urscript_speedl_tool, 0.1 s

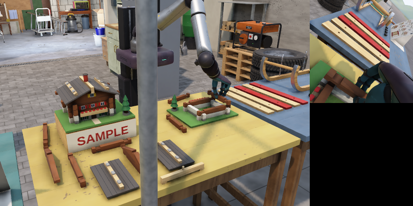R 331 528 1368, 0 100 0, 88 0 47, 13, tips 14 32 125, 24 59 125, 6 59 126, -10 43 56, -22 41 51. Base. Camera 616, 0 38 92, 100 0 0

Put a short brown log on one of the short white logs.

speedl(in_tool([0.008, 0.000, 0.050, 0.05, -0.07, -0.04]), a=5)
rq_move(255)
set_thumb([0.000, 0.000, 0.000])
set_index([0.000, 0.000, 0.000])
set_middle([0.000, 0.000, 0.000])
set_ring([0.000, 0.000, 0.000])
set_little([0.000, 0.000, 0.000])
set_base([0.000, 0.000, 0.00])
